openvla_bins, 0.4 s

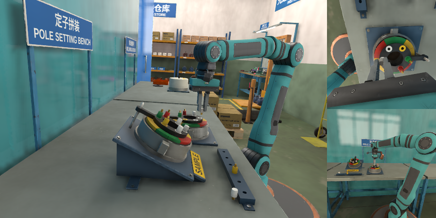R 158 -3 892, -5 97 22, -99 -2 -15, 13. Base. Camera 321, 6 -97 -23

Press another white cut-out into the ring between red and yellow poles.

127 128 132 128 128 128 0 128 128 128
